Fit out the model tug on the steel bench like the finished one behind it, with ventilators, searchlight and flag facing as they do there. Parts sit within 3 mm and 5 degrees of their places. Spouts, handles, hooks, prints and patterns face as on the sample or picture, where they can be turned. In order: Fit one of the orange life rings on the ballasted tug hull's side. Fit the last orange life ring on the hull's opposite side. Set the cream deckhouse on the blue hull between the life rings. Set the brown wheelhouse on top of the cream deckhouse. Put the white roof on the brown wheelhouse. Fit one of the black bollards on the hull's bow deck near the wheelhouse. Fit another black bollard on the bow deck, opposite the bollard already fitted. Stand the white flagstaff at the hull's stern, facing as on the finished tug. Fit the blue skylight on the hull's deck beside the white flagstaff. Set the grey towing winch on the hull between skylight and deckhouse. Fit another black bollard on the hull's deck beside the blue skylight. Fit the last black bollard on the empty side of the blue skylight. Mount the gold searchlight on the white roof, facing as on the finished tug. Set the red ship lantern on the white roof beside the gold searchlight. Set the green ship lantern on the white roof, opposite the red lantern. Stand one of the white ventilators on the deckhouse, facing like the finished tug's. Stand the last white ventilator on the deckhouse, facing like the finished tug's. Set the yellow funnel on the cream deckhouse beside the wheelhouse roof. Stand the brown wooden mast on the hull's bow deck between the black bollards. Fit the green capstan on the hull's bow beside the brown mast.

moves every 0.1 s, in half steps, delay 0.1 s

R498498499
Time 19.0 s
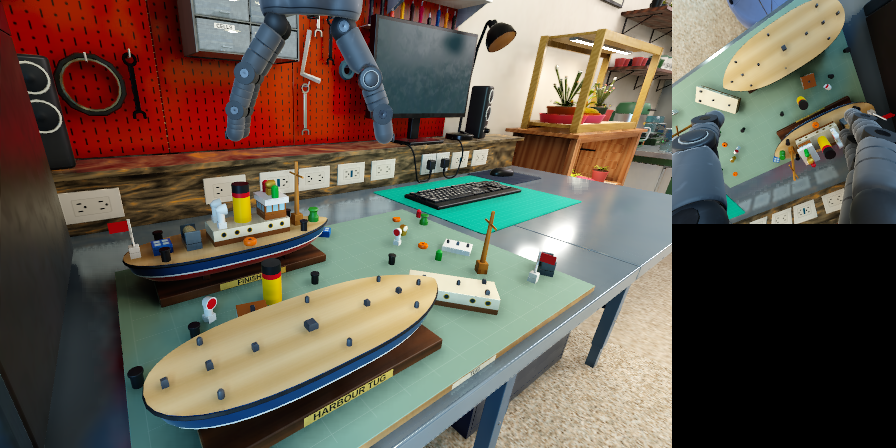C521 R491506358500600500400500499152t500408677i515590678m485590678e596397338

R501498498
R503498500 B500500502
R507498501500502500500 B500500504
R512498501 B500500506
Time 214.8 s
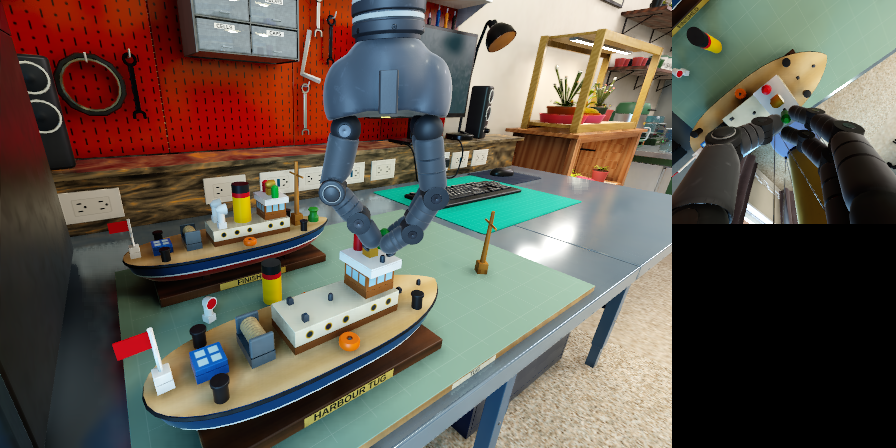C521 R512530332506600503599494490001t500488676i515515678m485507676e598400365

R498508499
R498508499
R500506497
R500504497
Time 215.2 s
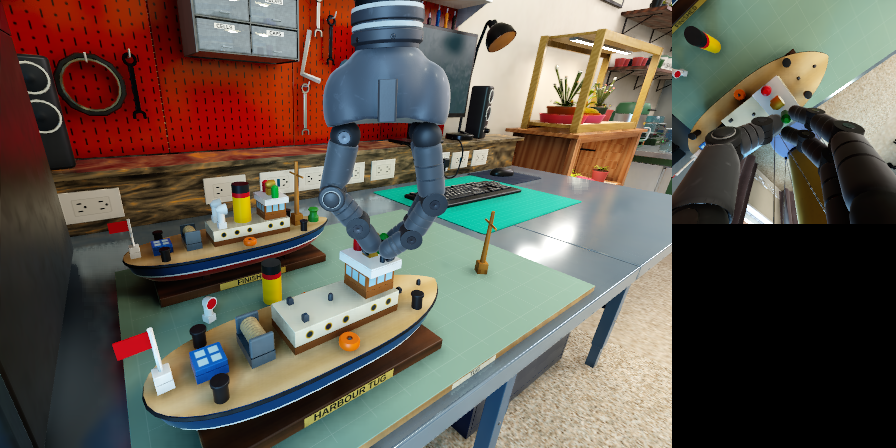C521 R512532332506600503599494490001t500488676i515515678m485507676e598401366

R500506497
R500508497
R500508497
R500508497
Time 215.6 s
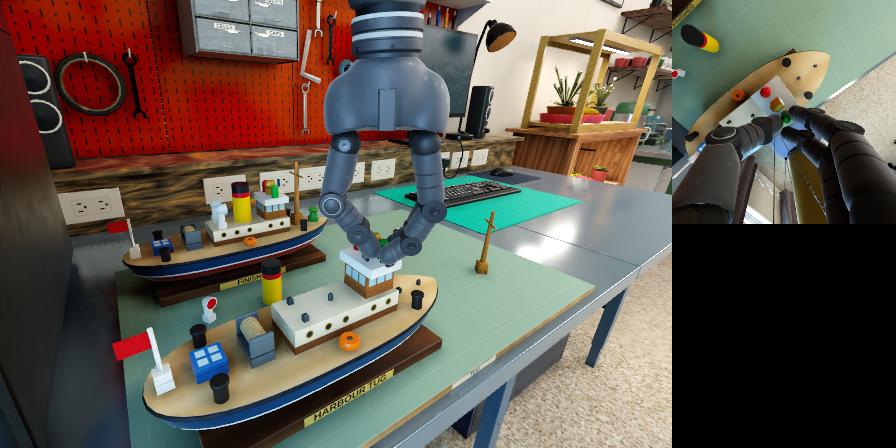C521 R512534332506600503599494490000t500488676i515515678m485507676e597403366

R500510497
R498512496
hold
R500506497
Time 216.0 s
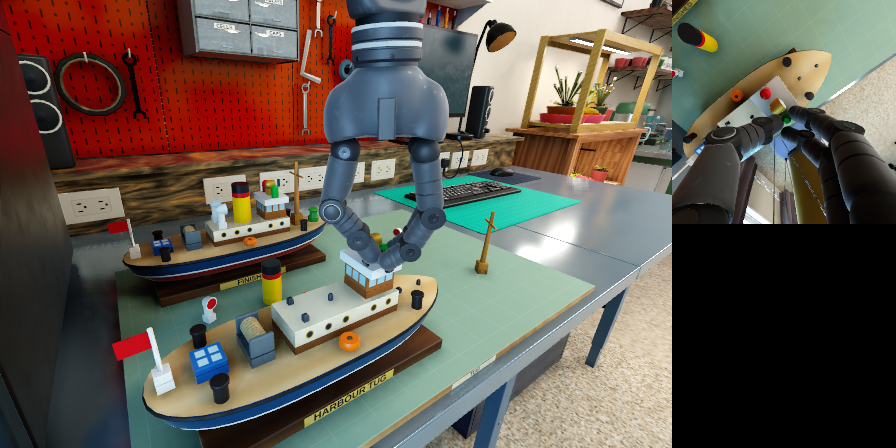C521 R512535332506600503599494490000t500489676i515515678m485507676e597404367

hold
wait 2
R500502497t500501500i500496499
R500500497t500499500i500499500
R500498497t500499500i500502500m500502500
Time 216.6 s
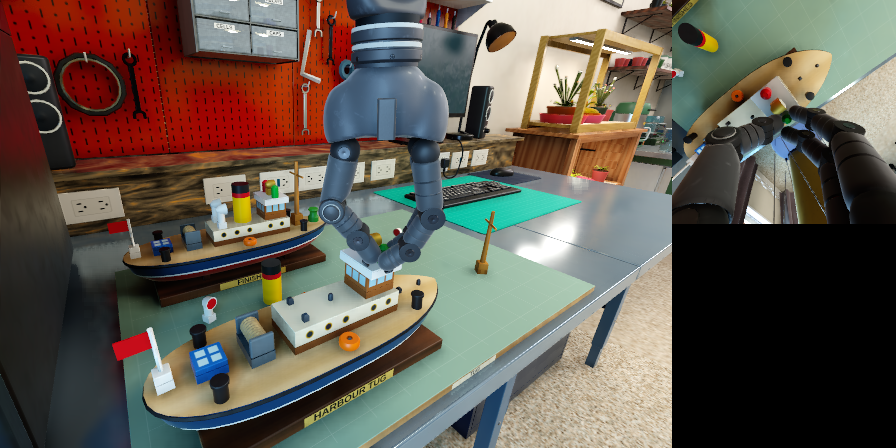C521 R512535332506600503599494490000t500489676i515515678m485507676e597404367

R500494497t500497500i500503500m500503500
R500486497t500496500i500504500m500505500
R501478496t500492500i500506500m500509501e508486493
R502474497i500504500m500510502
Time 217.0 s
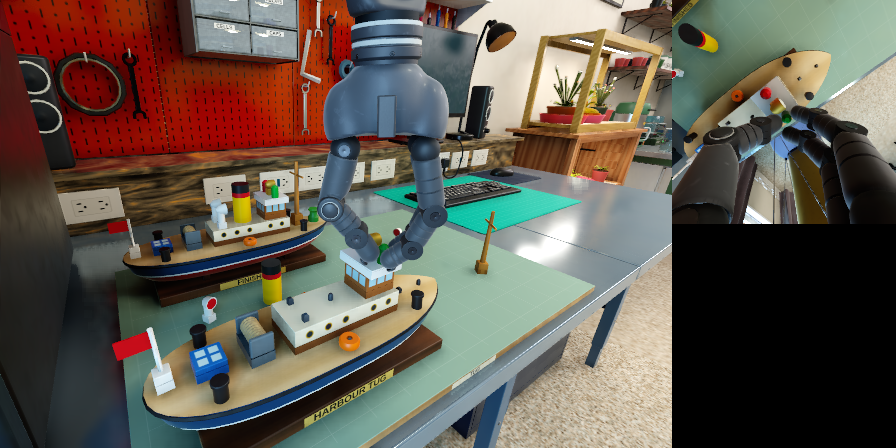C521 R512534332506600503599494490005t500486676i515518678m485509676e597403367

R507474498t500495501i500501500
R514478501i500499500m500505501
R522482504
R523490506t500499500i500499500
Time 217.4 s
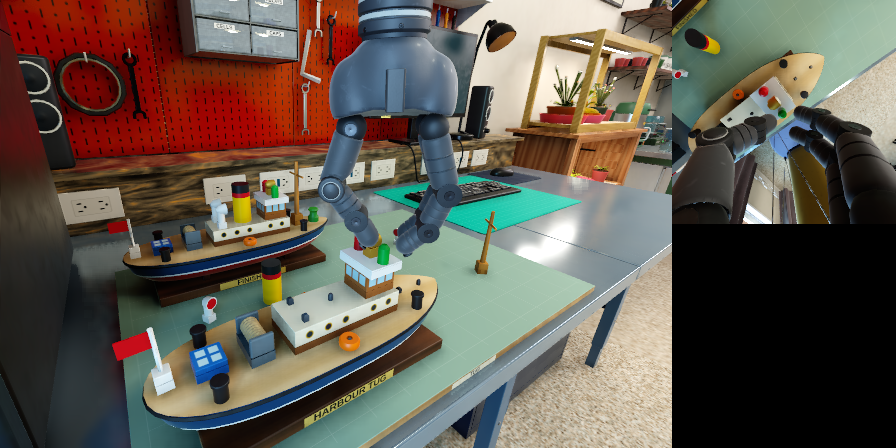C521 R514530333506600503599494490019t500479677i515522678m485519678e601400365

R519498505m500501500
R512504501
R504506498
R500508497
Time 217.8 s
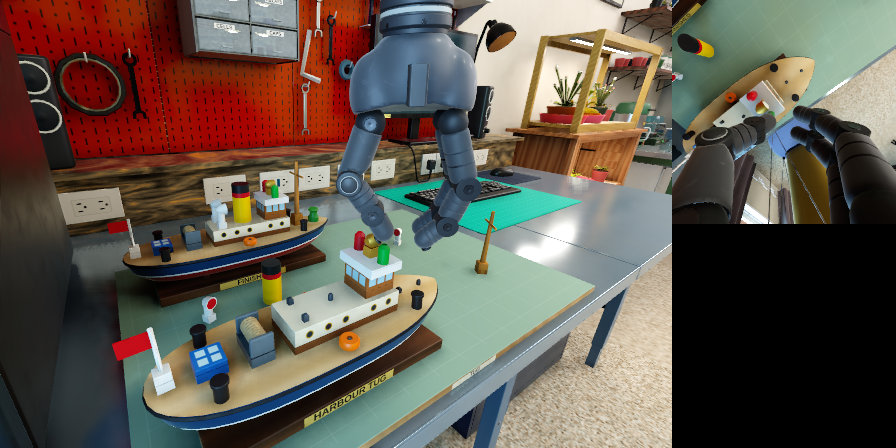C521 R518529334506600503599494490020t500478677i515521678m485520678e606400365

R498508496
R500506497
hold
R502500497
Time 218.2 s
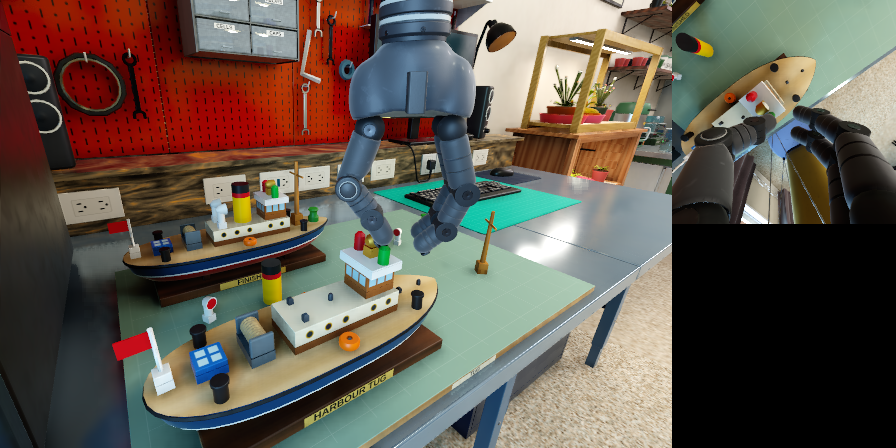C521 R518530334506600503599495490019t500478676i515521678m485520678e605401365

R502496497
hold
hold
hold
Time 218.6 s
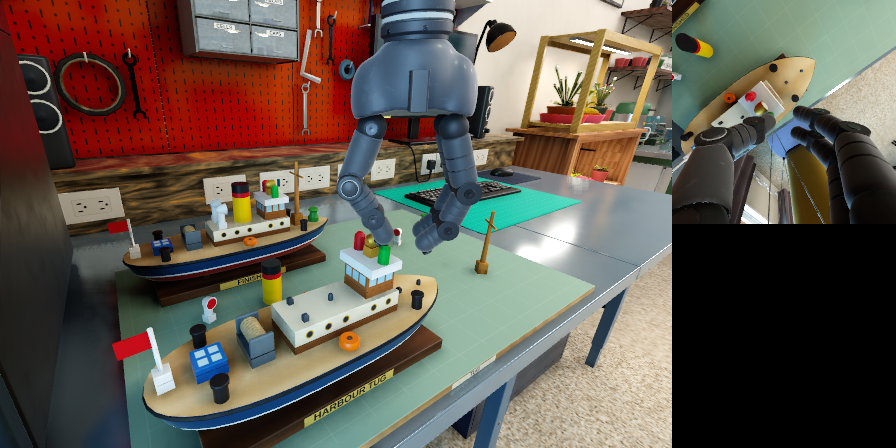C521 R518530334506600503599494490020t500477677i515521678m485520678e606401365

R498490499
R500482503e509488492
R504482521
R508488542500498500500
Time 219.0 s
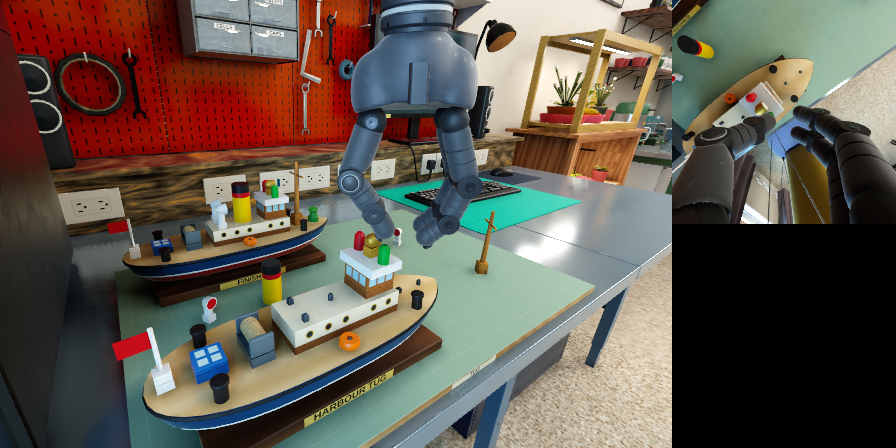C521 R518528335506600503599494490020t500478677i515521678m485520678e606400364

R514504570500494500500
R518520590500490500500
R521530606500484500500e542532508
R522534614500478500500e541530506
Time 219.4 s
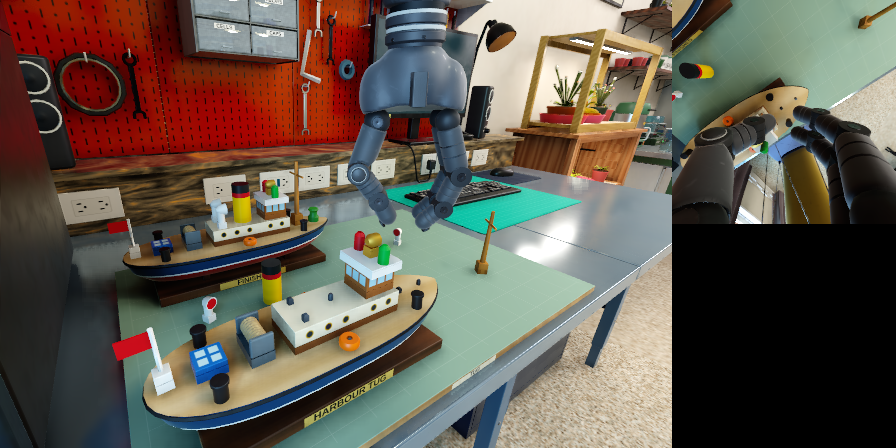C521 R522530351506600502600494495020t500478677i515521678m485520678e614403365

R523534617502472501500e538534507
R523536617502470501500e534536509
R524536618502468501500e527534508
R524536618502468501500e519530508
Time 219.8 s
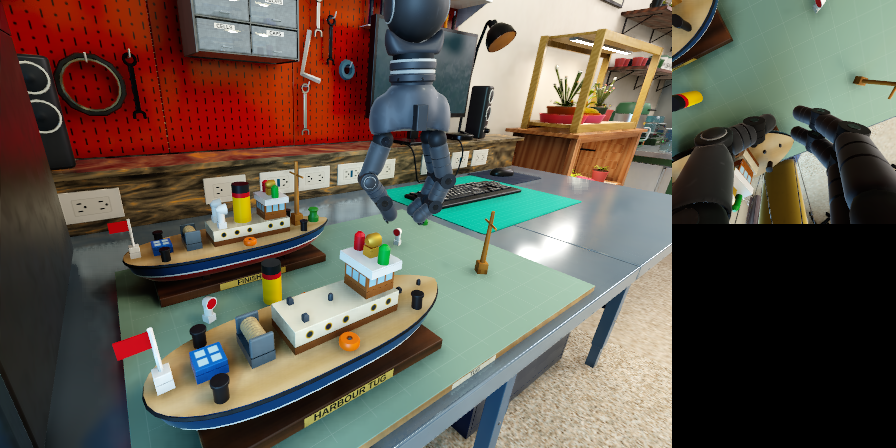C521 R527538376505600502599495515020t500478677i515521678m485520678e621409366

R523536620500468503500e511530509
R523536620500470503500e507534511
R521534616502476501500e509558517
R520532604502482501500e504558518
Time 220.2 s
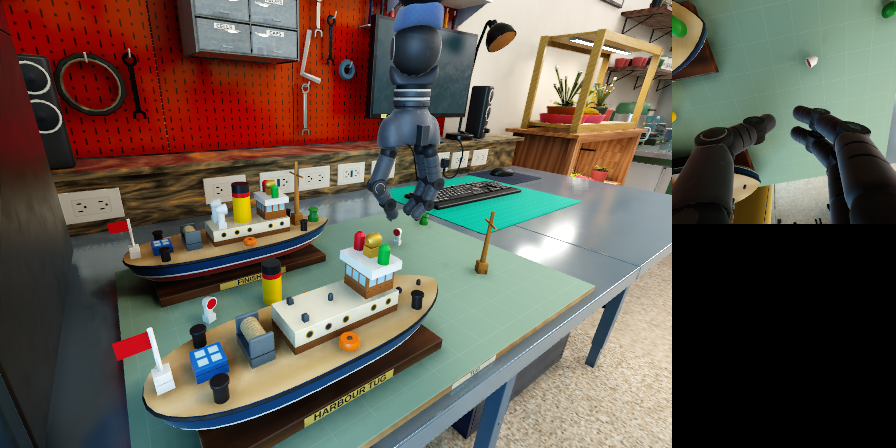C521 R532546401503600502593497536020t500478677i515521678m485520678e624414368

R518528588503488500500
R512522565
R505518539503496500500
R503514522
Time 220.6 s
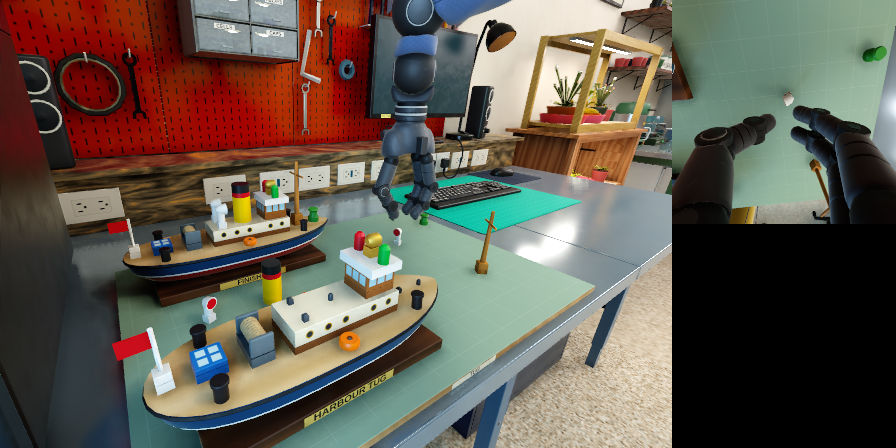C521 R536553418503600502590497543020t500478677i515521678m485520678e623422370

R500512513
R501510506
hold
hold
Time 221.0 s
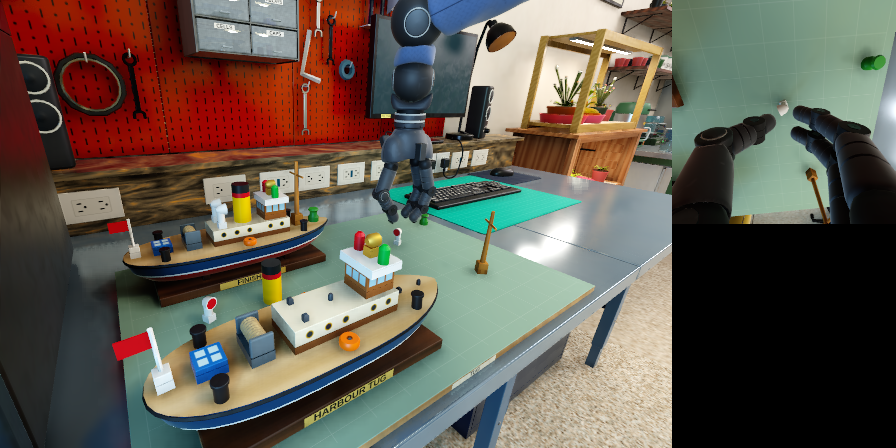C521 R536556421503600502590496543020t500478677i515521678m485520678e622425371

hold
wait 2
R497504498
R498510496502502501500e505530507
R498522496502504501500e508546509
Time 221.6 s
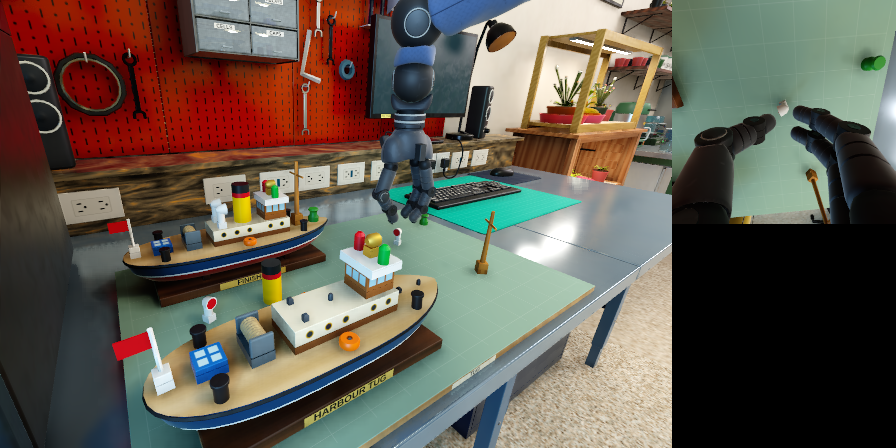C521 R536556421503600503590496543020t500478677i515521678m485520678e621425371

R501532498e505548509
R500536497500502500500
R498528499
R498516496
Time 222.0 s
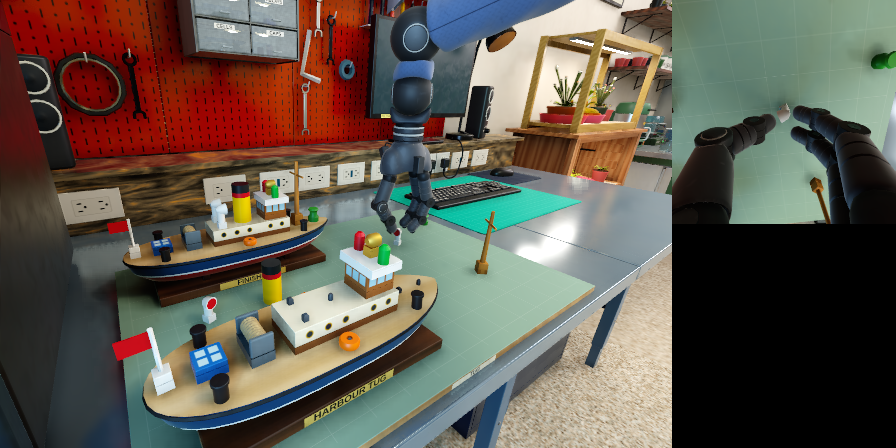C521 R536562421502600503591497542020t500478677i515521678m485520678e623432373

R500506497
R501502496
hold
hold
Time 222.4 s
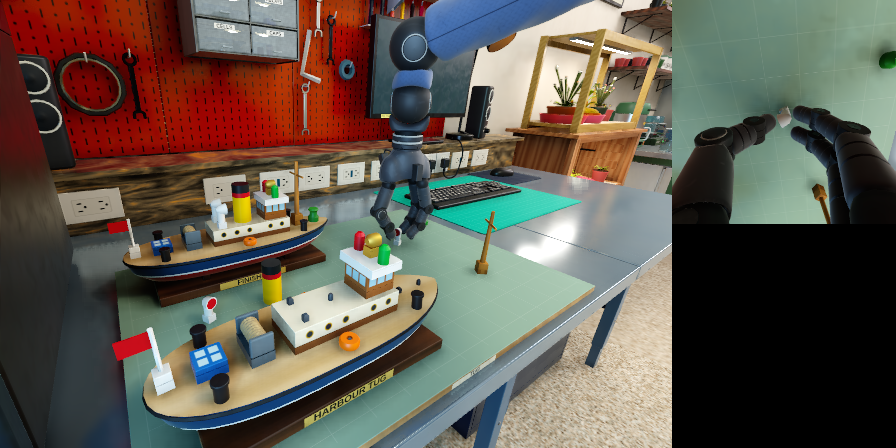C521 R536565421502600503591497541020t500478677i515521678m485520678e622434373

hold
Rt500505500i500495500m500495500
hold
Rt500505500i500495500
Rt500505500i500495500m500495500
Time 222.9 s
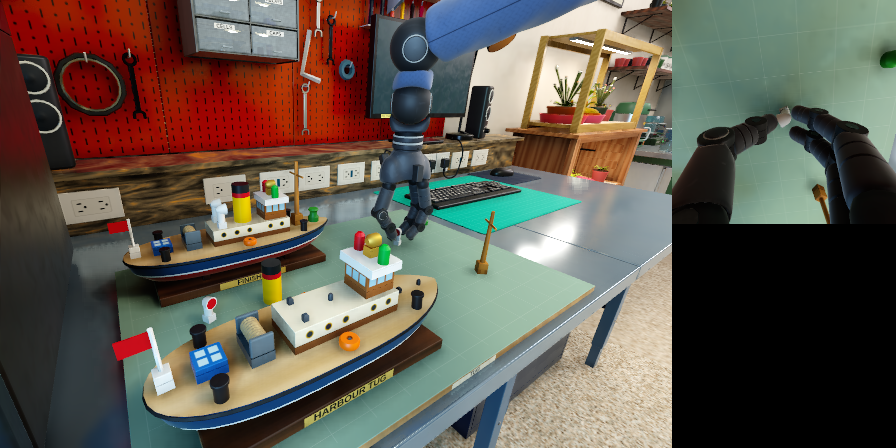C521 R536566421502600503591497541014t500481677i515518678m485517678e623434373

Rt500505500i500495500m500495500
Rt500499500i500500499m500495500
Ri500500499m500495500
Rt500499499m500495500
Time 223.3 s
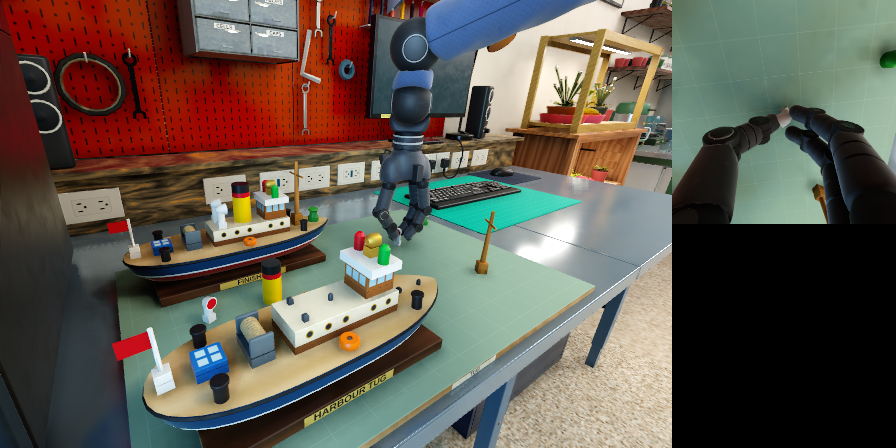C521 R536565421502600503591497541008t500484677i515516679m485512678e623434373

Rt500504499i500497500m500500499
Rt500507498i500495499m500499499
Rt500509497i500493498m500498498
Rt500508497i500492497m500497498
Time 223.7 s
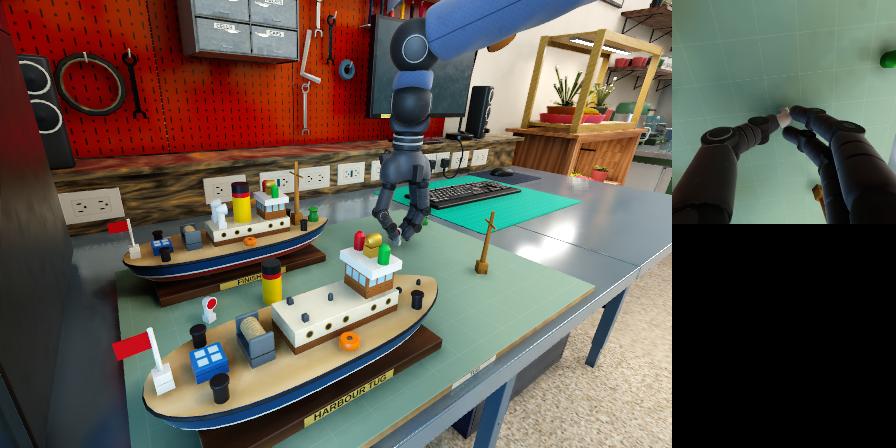C521 R536566421502600503591497541006t500484676i515516679m485509677e623434373

Ri500491497m500497499
hold
hold
R493492492t500506498
R487490485500502500500
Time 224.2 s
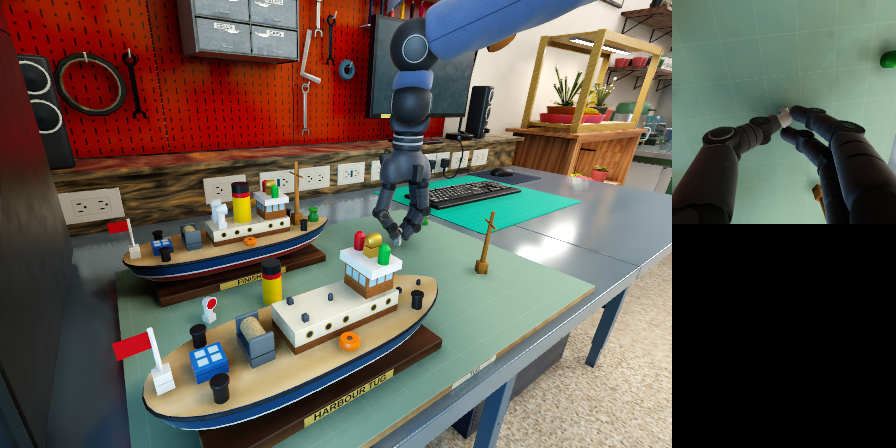C521 R536566421502600503591497541003t500486676i515516679m485506676e623434373

R477484472500506500500
R468480460500512500500
R455472447500526500500
R447468435500542500500
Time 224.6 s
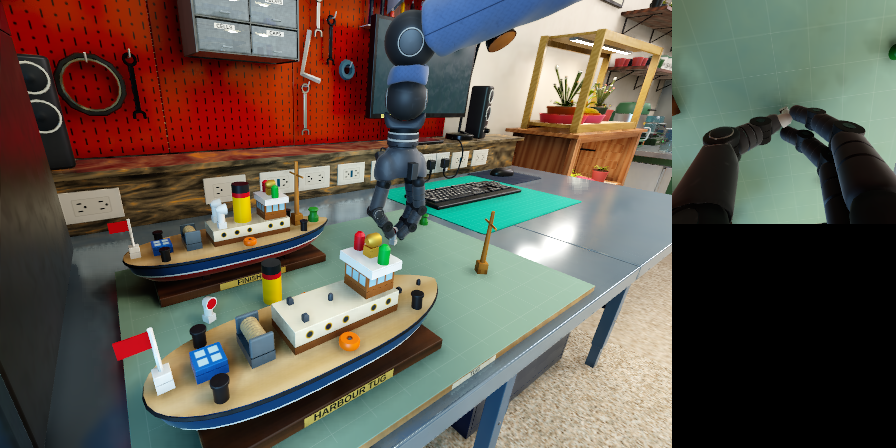C521 R532563416502600503593497537002t500486676i515516679m485506676e621433373

R446468432500558500500e465498506
R449470435501570498500
R454472439500580500500
R459474442498584499500
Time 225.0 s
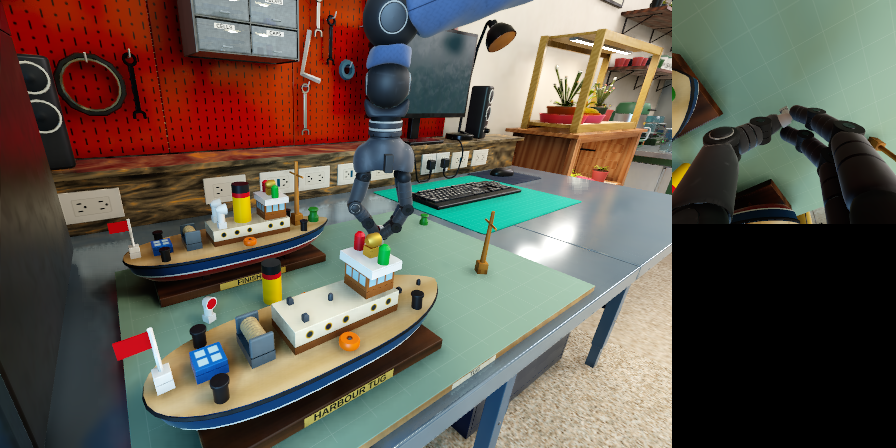C521 R521557403503600503600497499002t500486676i515516679m485506676e615432374

R466476446498586499500e478512506
R465476447500586500500e479508504
R466476446500586500500e482508504
R468476447498586499500t500505498i500490496e482508504
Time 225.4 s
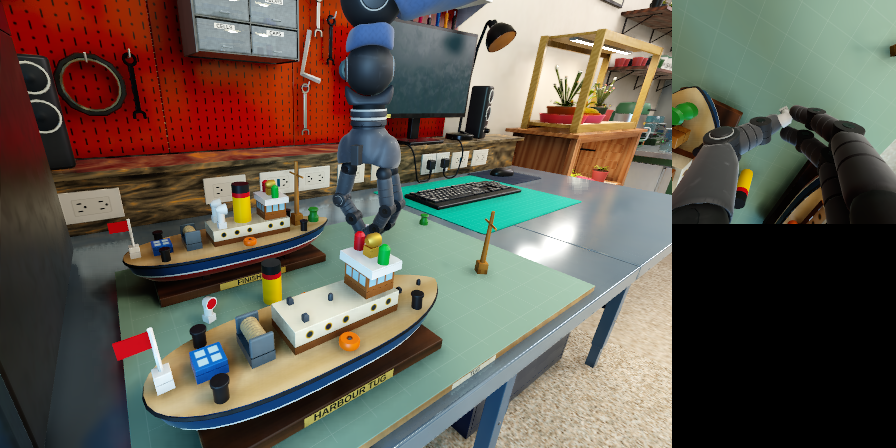C521 R513553392504600500581497442002t500486676i515516679m485506676e611434375

R469476445498586499500e477488500
R471478447498584499500e481480498
R469476445500584500500e487492500
R472476442499584502500e493506502
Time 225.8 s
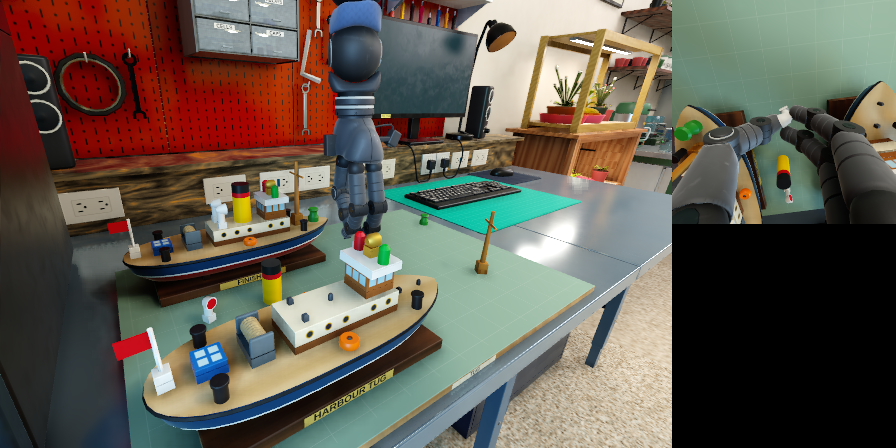C521 R507548381504600497533496406002t500486676i515516679m485506676e607431375

R473476443499586502500e498512503
R473476443499586502500e493512502
R476478443497584500500e493512502
R476478443497582500500e491486498
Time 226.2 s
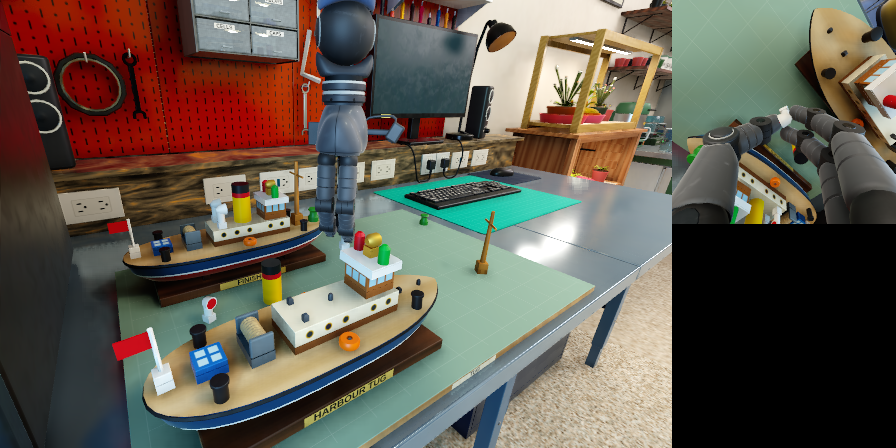C521 R501544370501600496473496404002t500486676i515516679m485506676e605432375

R479478443499580502500e494474495
R478476440499582502500e492484497
R479474436499580502500e490502500
R477472429499580502500e482504501
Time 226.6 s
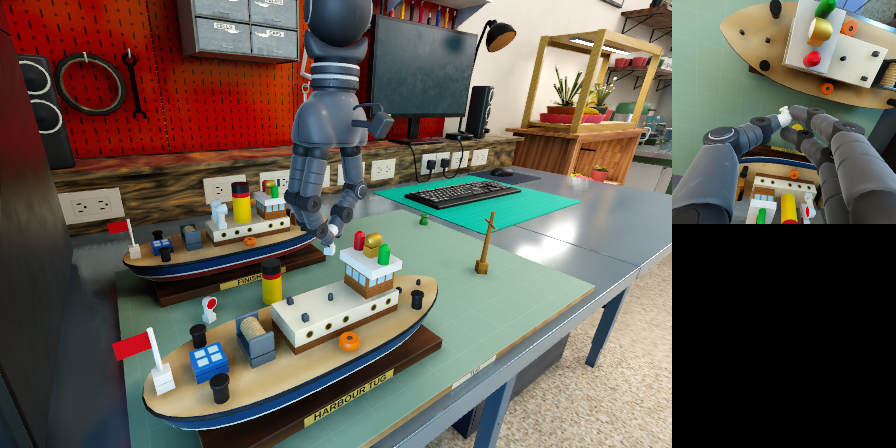C521 R497540358497600495425495434002t500486676i515516678m485506676e603428375

R476474417499572502500e474476495
R475472412497562500500e462432483
R477478413497546500500e458428480
R481488424499528502500e464460487
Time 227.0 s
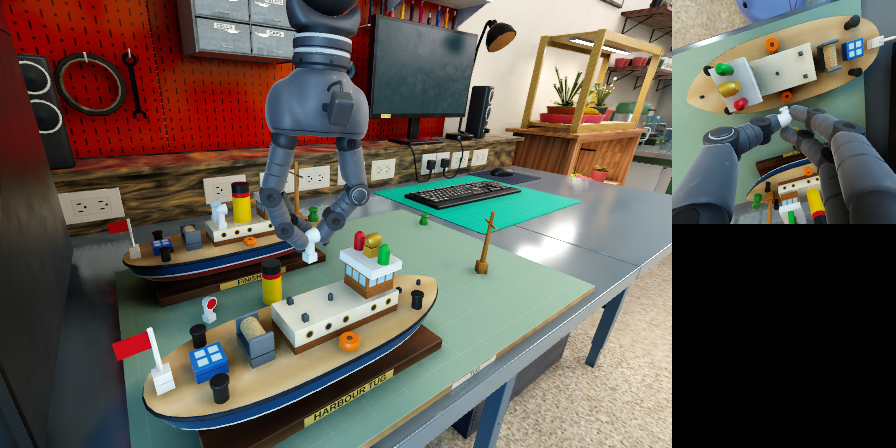C521 R492535343495600497402494481002t500486676i515516678m485506676e596421373

R488504445499514502500e476500499
R493514467
R498518483
R499514492
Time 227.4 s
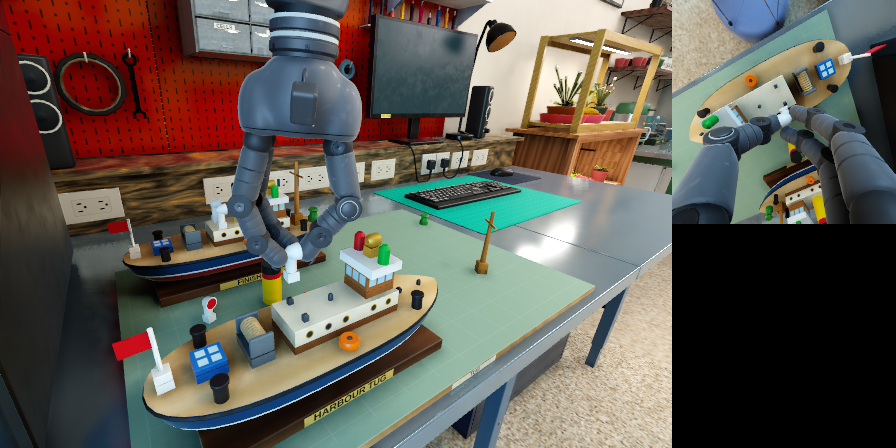C521 R489535331494600498400494494002t500486676i515516678m485506676e589417372

R498508496
R498502496
R498498496
hold
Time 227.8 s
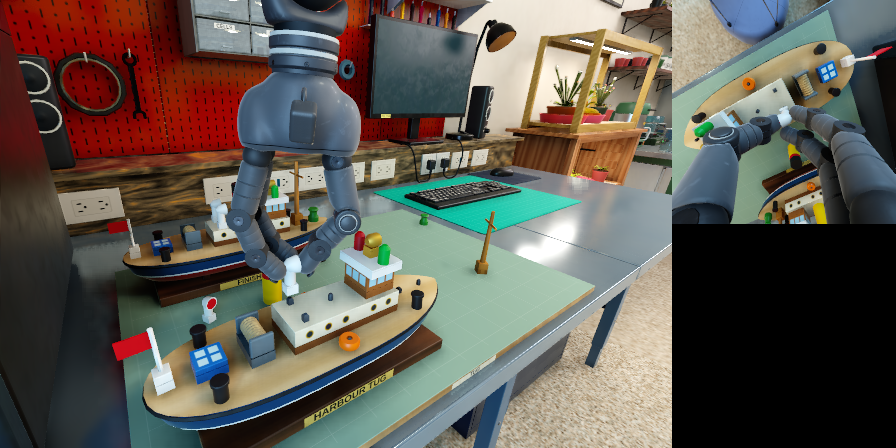C521 R489537330494600497400494494002t500486676i515516678m485506676e588419372

hold
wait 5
R500500497501498498500
R498502499501496498500
R497504498500494500500
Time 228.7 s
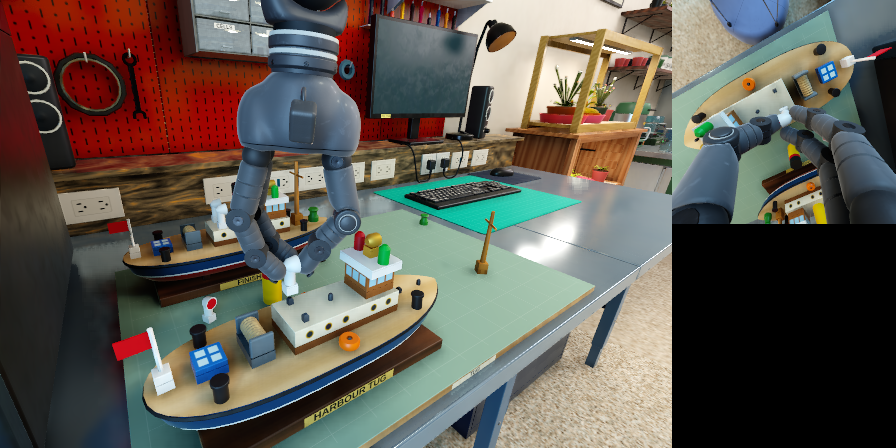C521 R489537330494600497400494494002t500486676i515516678m485506676e588419372

R500504497
R500504497
R500506497
R500506497
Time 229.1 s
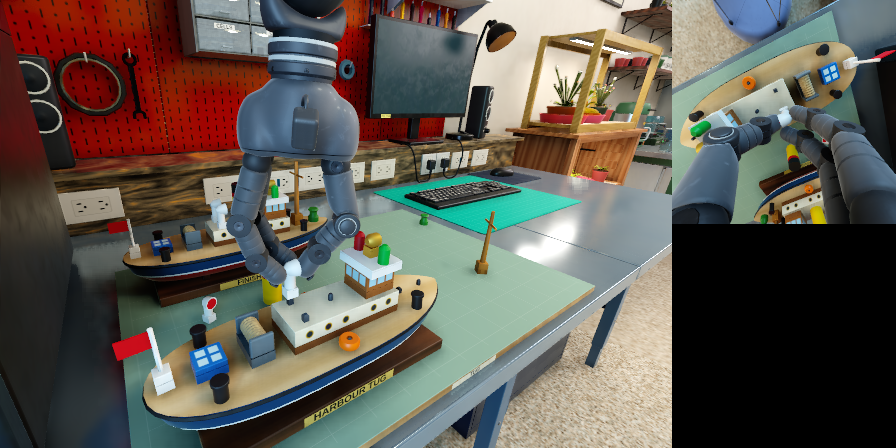C521 R489539330494600497401494491002t500486676i515516678m485506676e588420372

R500508497i500489496
R500508497
R500510497
R500510497
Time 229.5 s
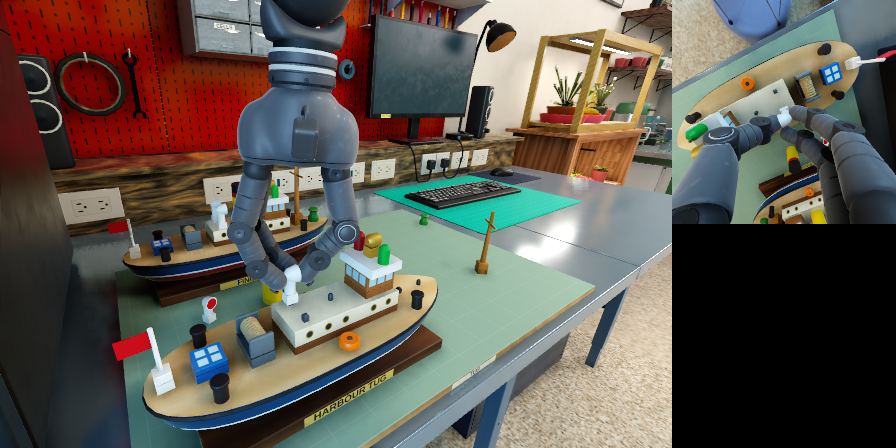C521 R489541330494600497401494491002t500486676i515516678m485506676e588421373

R498508499
hold
R500504497
hold
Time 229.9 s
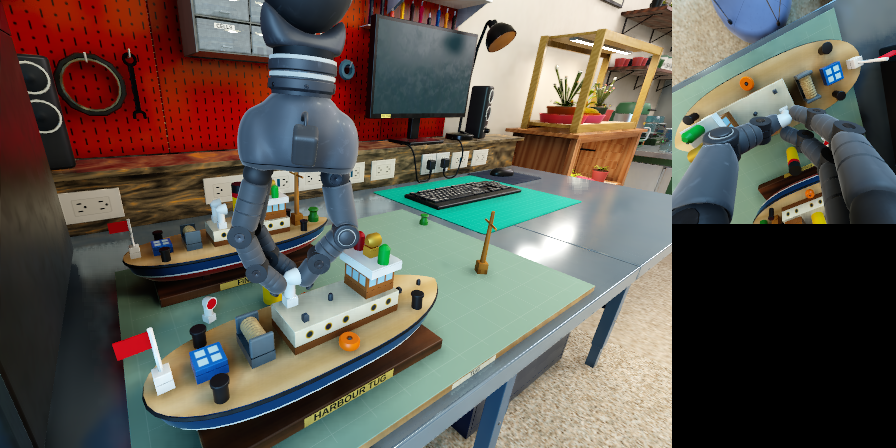C521 R489542330494600497401494491002t500486676i515516678m485506676e587422373

hold
R500500497t500502499i500495498
R500498497t500499500i500499500
R500496497t500499500i500501500m500502500
R500494497t500497500i500503500m500503500
R498490499t500496500i500504500m500505500
R496484502t500493500i500506500m500511501
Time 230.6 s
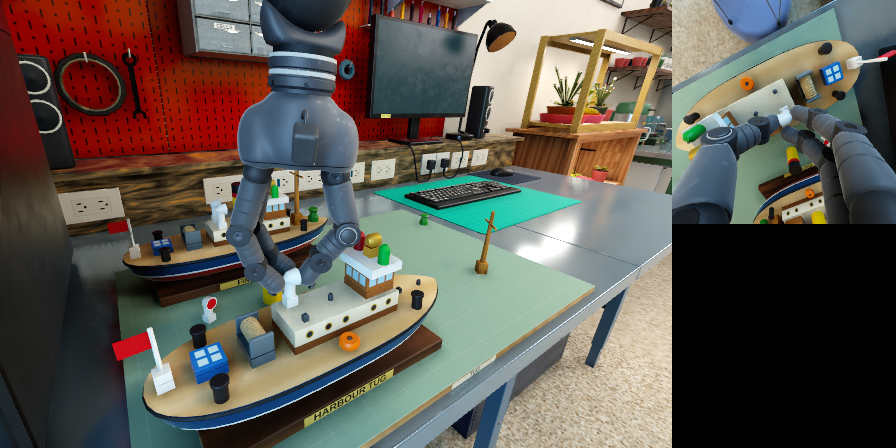C521 R489541330494600497401494491007t500483676i515518678m485507676e587422373

R489482517500494500500t500495500m500512501e505488497
R481488531498484499500i500502500m500510502
R475500541498464496500
R470512545497446495500m500503501e470494497
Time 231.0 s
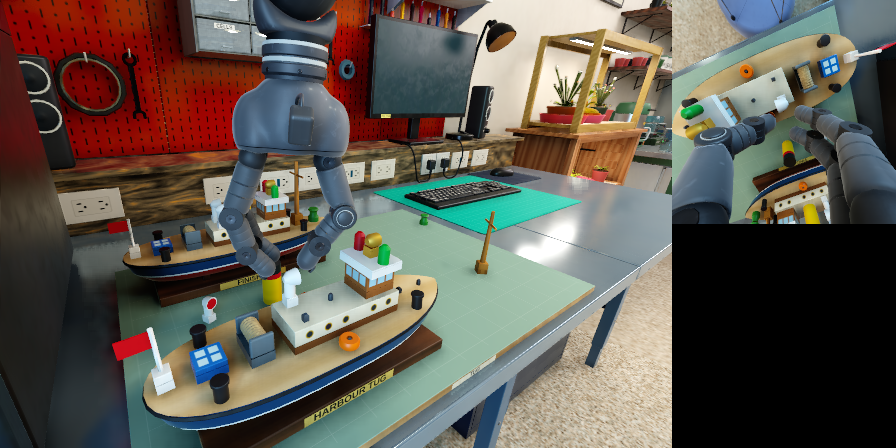C521 R487539334494600496401494486020t500478676i515523679m485518677e587419372

R468516544496430492500e449476488
R468516538497420490500e434472484
R465514531499412492500e425478482
R463516527499410492500e413478478
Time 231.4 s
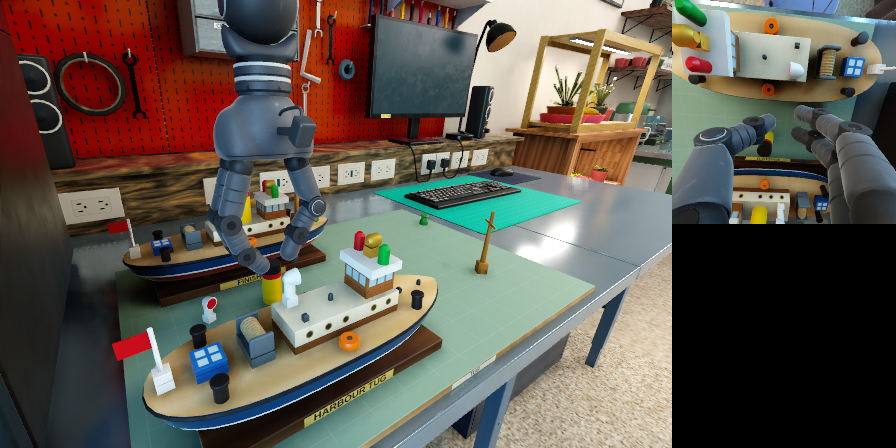C521 R480542344504600492423498436022t500478676i515523679m485521678e577415370

R460518522502408491500e403480472
R454518517505408491500e397478465
R451516510505408491500e397478460
R451516505506408492500e401476455
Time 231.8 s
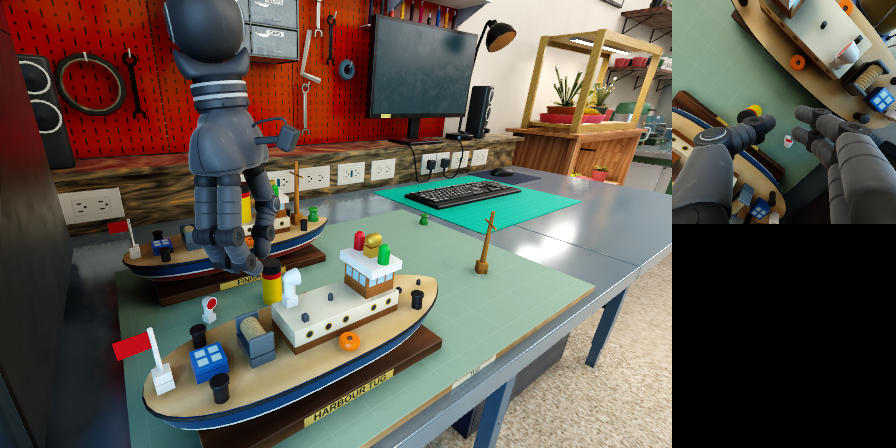C521 R471547350514599498479501402022t500478676i515523679m485521678e558410364

R450518499508412493500e411480455
R448518498509418495500e418486459
R450516496508434496500e429496465
R454518494504454498500e446504475
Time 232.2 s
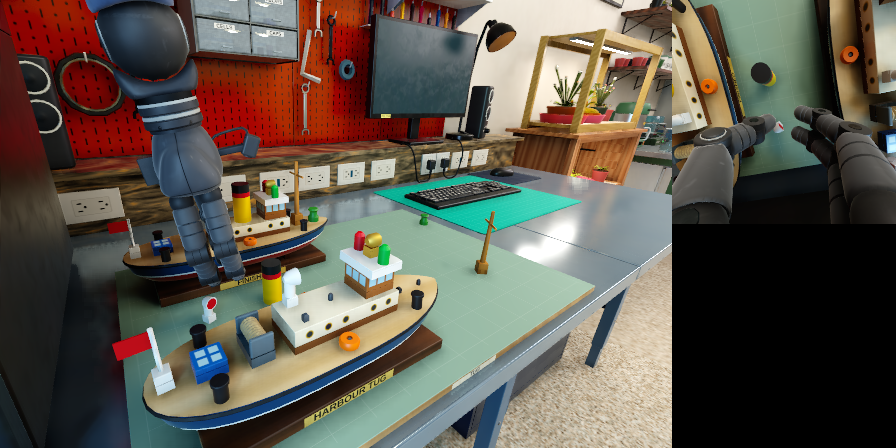C521 R461551351516598512538505408022t500478676i515523679m485521678e539406355

R464518494503474500500
R475518496502486501500
R484516498
R490512497
